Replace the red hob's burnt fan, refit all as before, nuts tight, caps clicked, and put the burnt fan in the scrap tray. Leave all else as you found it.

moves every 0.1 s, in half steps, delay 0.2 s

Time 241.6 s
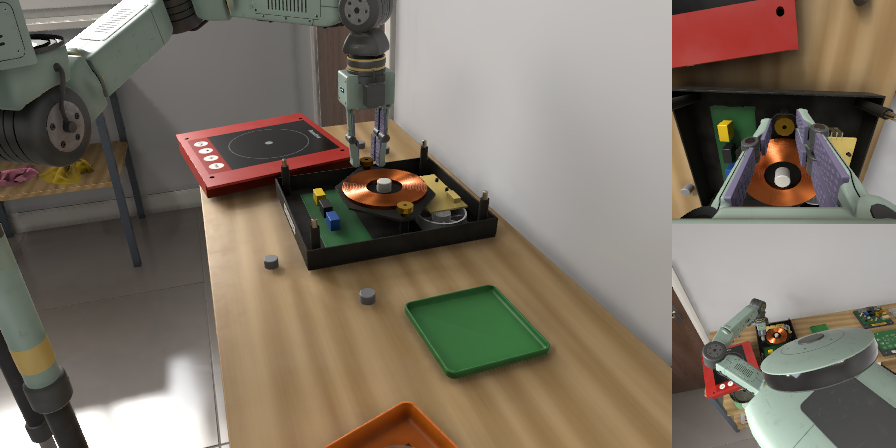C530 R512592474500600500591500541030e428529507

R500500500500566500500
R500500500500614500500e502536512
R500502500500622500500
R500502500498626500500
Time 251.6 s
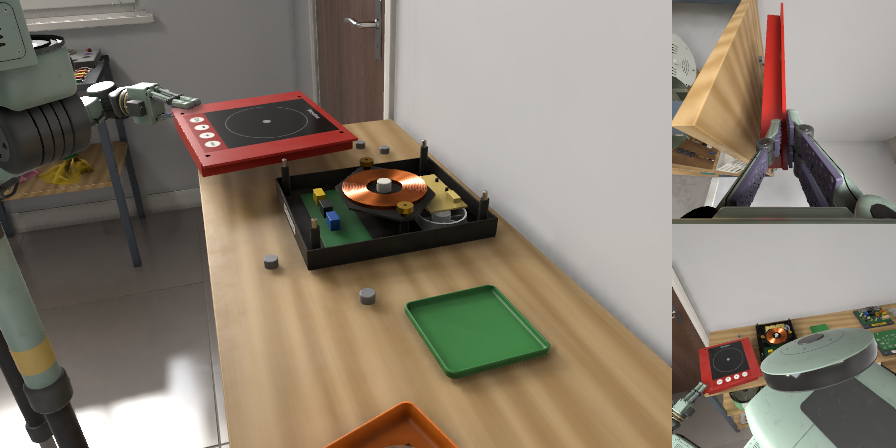C530 R418587538591497459498400502006e333599478

R545476455496504494500e496508490
R560490442496506494500e500518486
R562494440496506492500
R564498438496508492500
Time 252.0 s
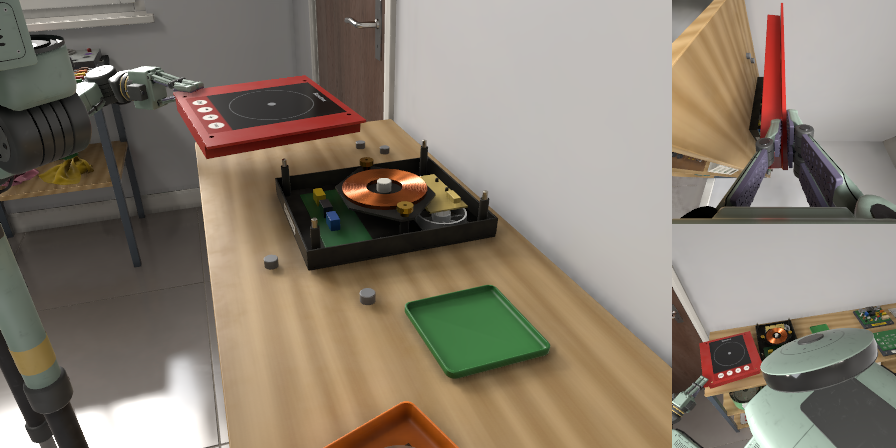C530 R423578533591497459498400502006e331596477

R566500436496508494500
R564498438498508494500
R564498436496506494500
R564498438496506494500
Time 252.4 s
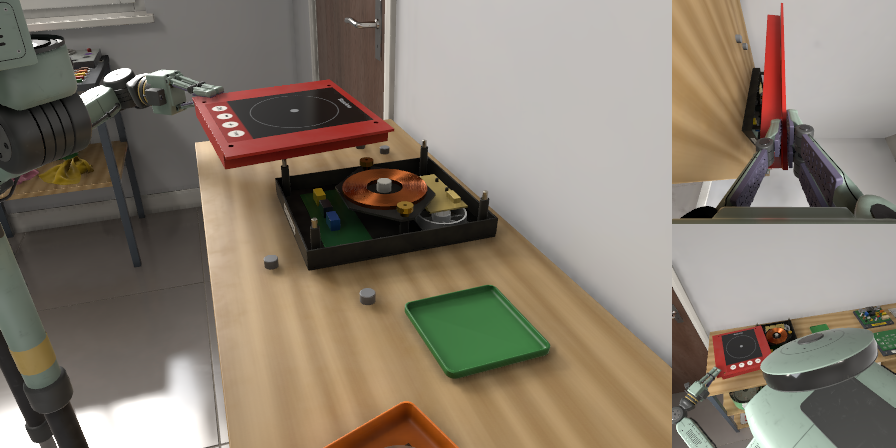C530 R437578521589497455498400503006e332600475

R566500436496508494500
R566498438496508494500
R566498436496508494500
R566498436496506494500
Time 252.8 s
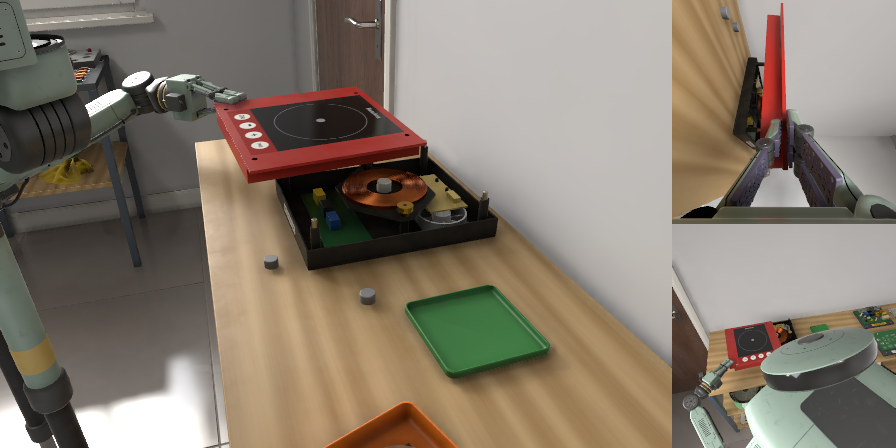C530 R450578508588498452498400502006e334603476

R564500438496506494500
R564500438496506494500
R564498438494508494500
R560502444494508494500
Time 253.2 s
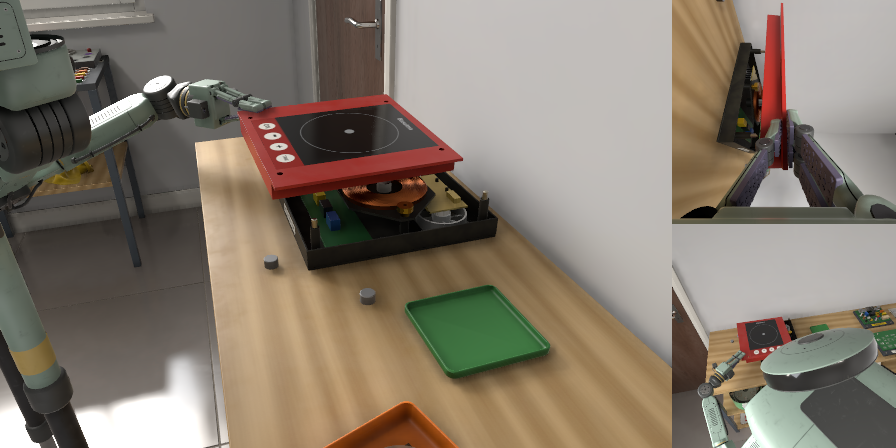C530 R464578494586498449498400502006e338604479

R549506451496506494500
R533518467
R517522482496502494500
R506518496
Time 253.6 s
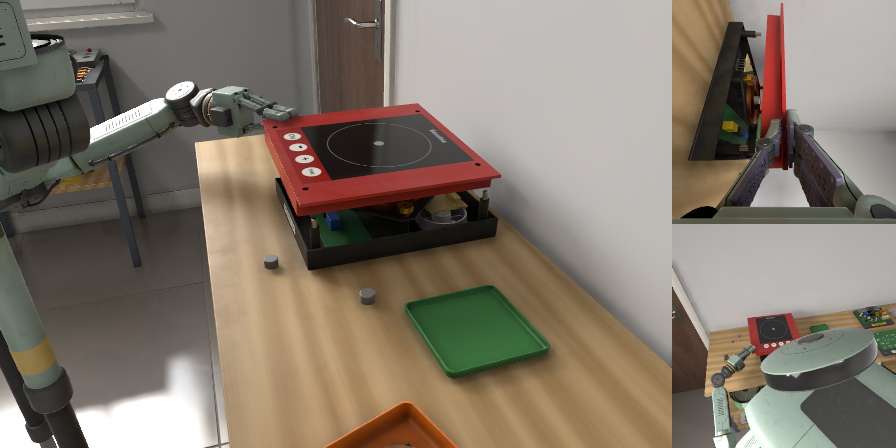C530 R476579483584497445498400502006e344605484

hold
hold
R500496500494500494500
R500496500494500492500
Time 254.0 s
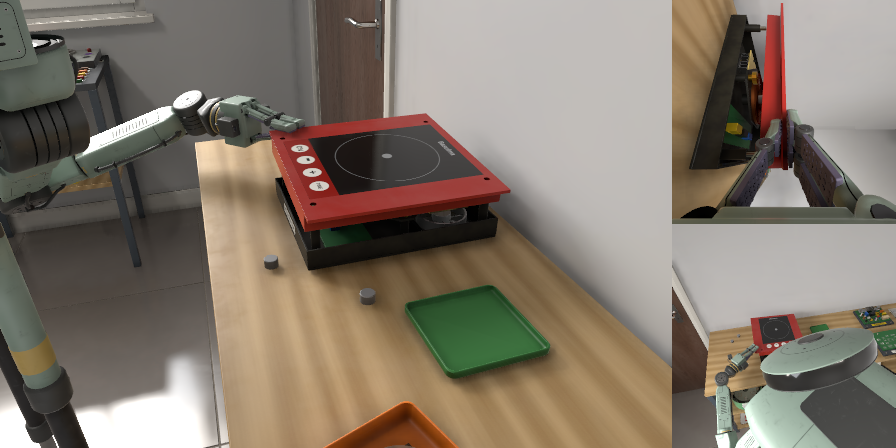C530 R478582481583497445498400502006e345607484

R500498500494500492500
hold
R500496500494500494500
R500496500
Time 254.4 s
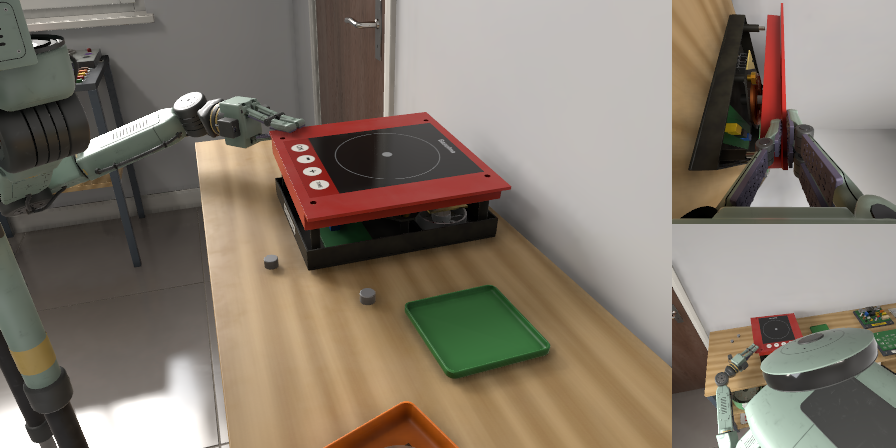C530 R478582481583496445497400503006e346608483

hold
hold
R498502498494500494500
R498506498
R498508500
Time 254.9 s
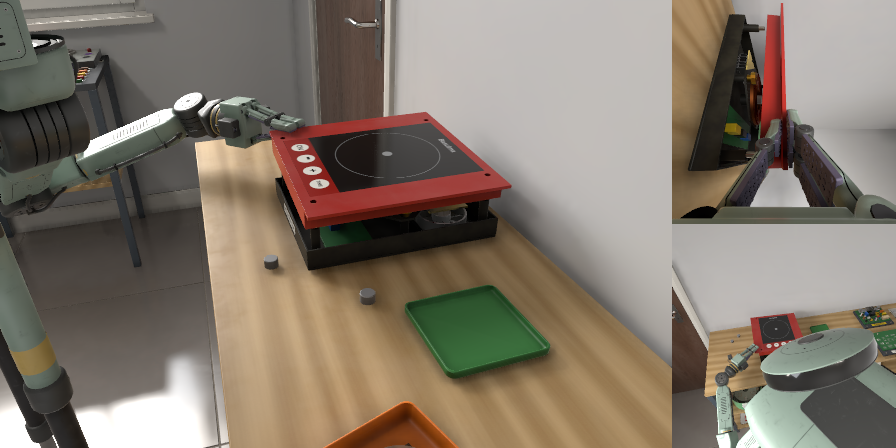C530 R478582481583495445497400503006e346608483

R500508500
R500508500
R500508500
R500508500
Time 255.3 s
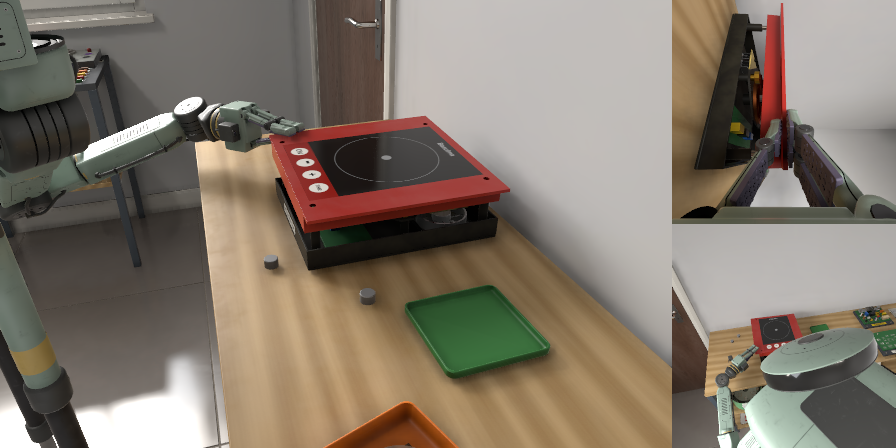C530 R478584481583495445497400504006e346609482

R500508498
R500508500
R500508500
R500508500
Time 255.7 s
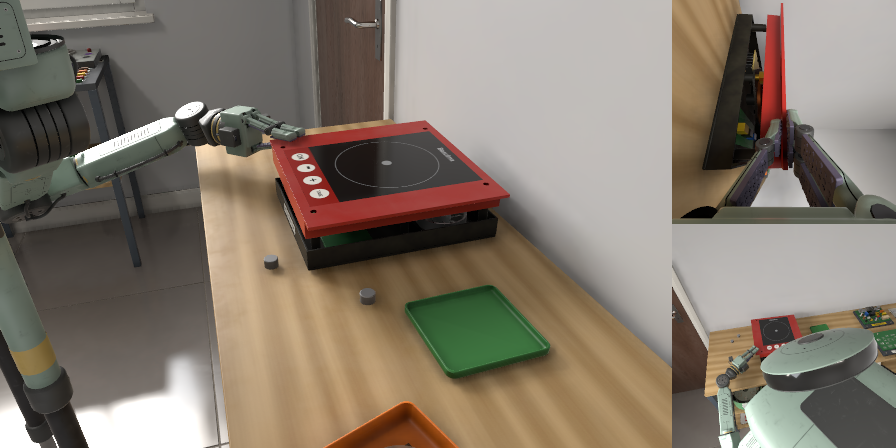C530 R478587480583495445496400504006e346610481

R500508500
R500508500
R500510500
R500508498
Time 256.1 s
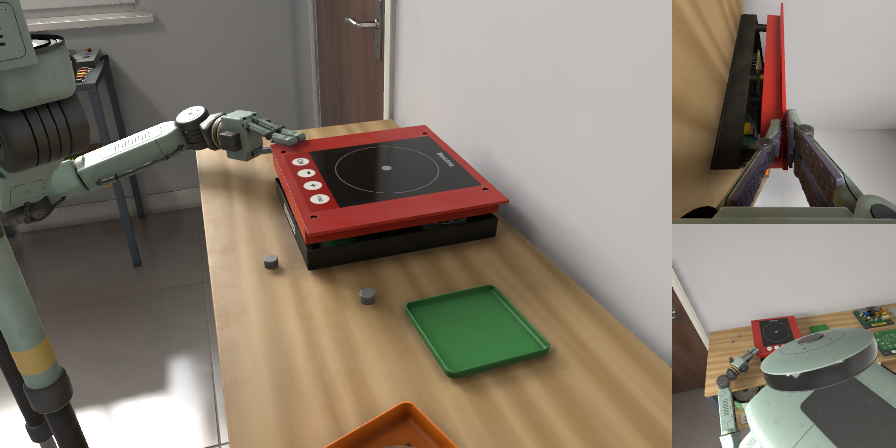C530 R478589481583495445496400504006e346611480

R500508500
R500508500
R500508500
hold
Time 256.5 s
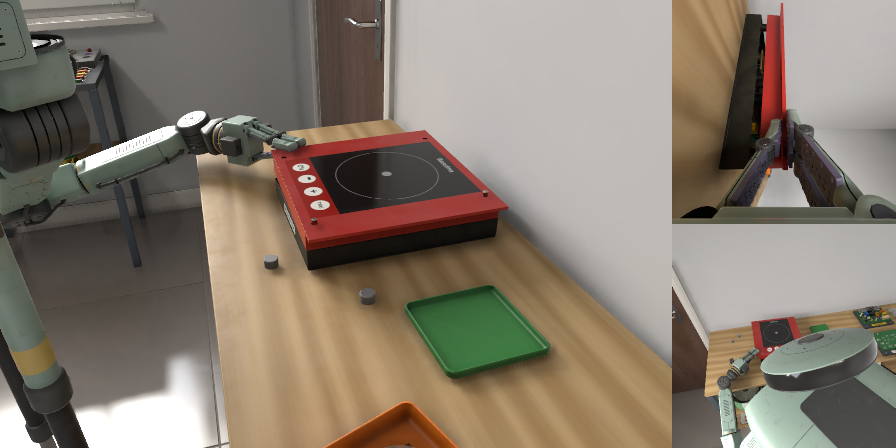C530 R478591480583495445496400504006e346612479

hold
hold
R500504500502500498500
R500508500506500502500
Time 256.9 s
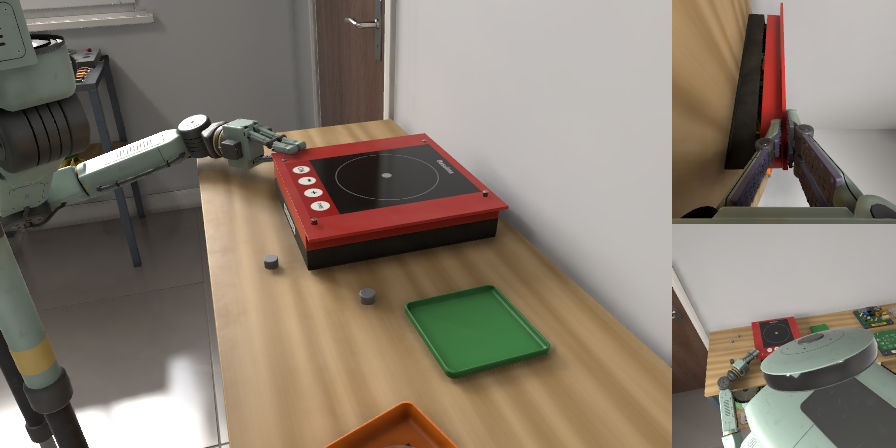C530 R478593480583494445496400505005e346613479

R500504500504500502500
R500500500
hold
hold
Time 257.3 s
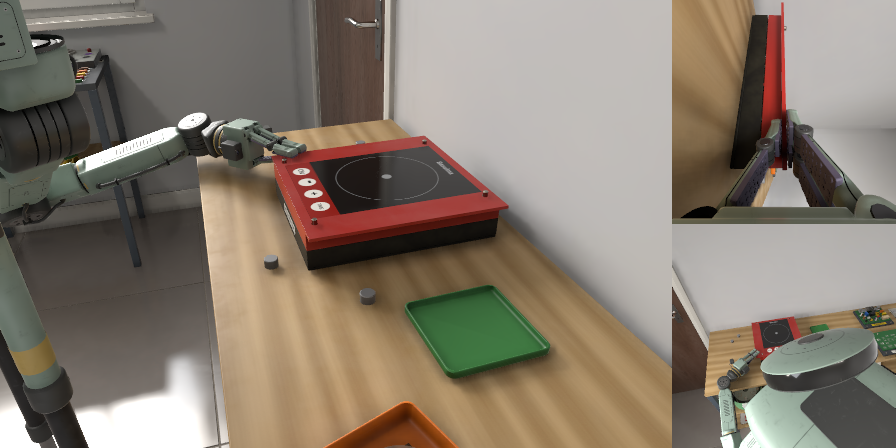C530 R478594480583498444498400501005e346612480

R500502500502500504510
hold
hold
R500500500
hold
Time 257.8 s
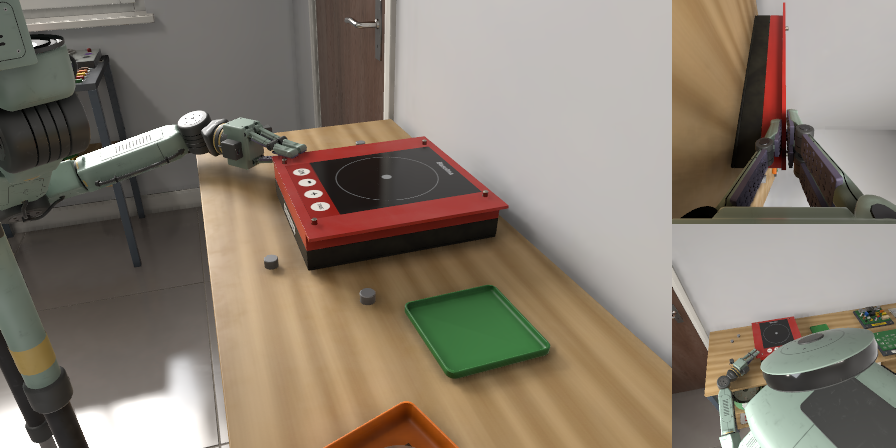C530 R478594481583500444500400500009e345610481

hold
R488500508
R469500521
R455500531
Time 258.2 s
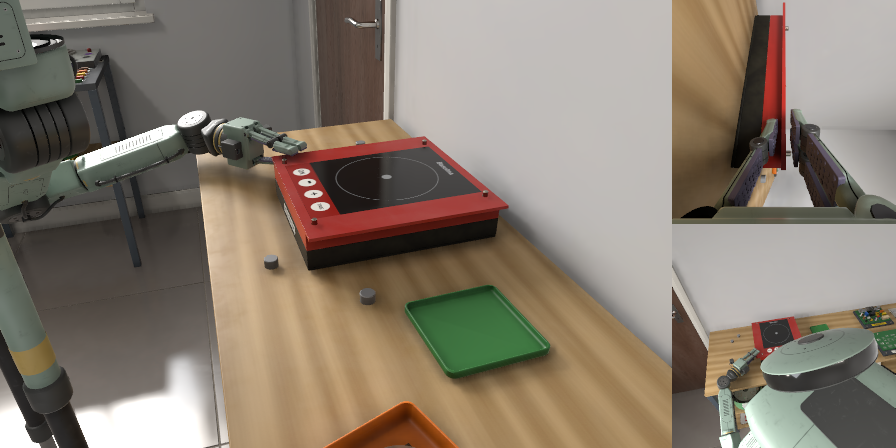C530 R478594481583500444500400500016e345610481

R453500533
R465488521502500500517
R484464504508502500500
R498446484520502501500
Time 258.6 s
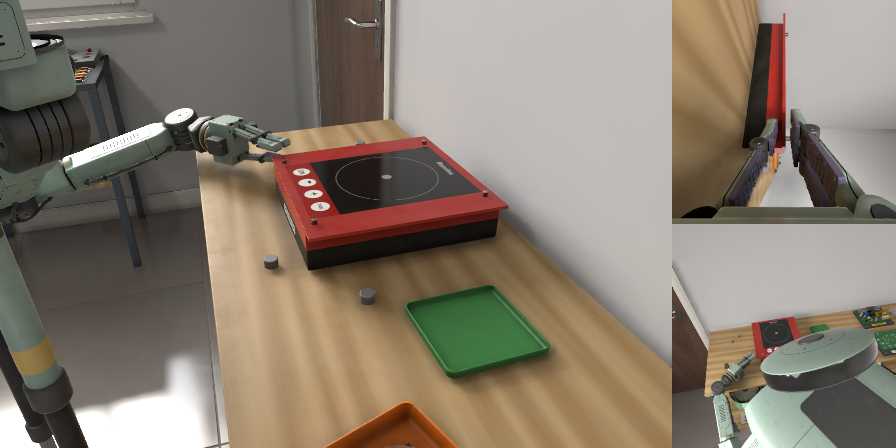C530 R470594486583500445500400500016e341609477

R503438466536504501500
R505448450550506499500
R506468438564510500500
R508486432570514500500
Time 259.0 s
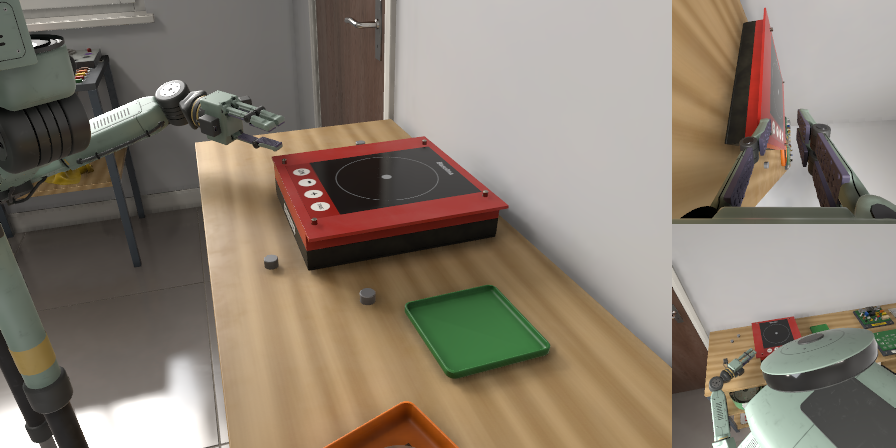C530 R469583482582511444500402481033e338602481

R506492430572518500500
R506498432570522502500
R506504432568528504500
R506510430564534504500
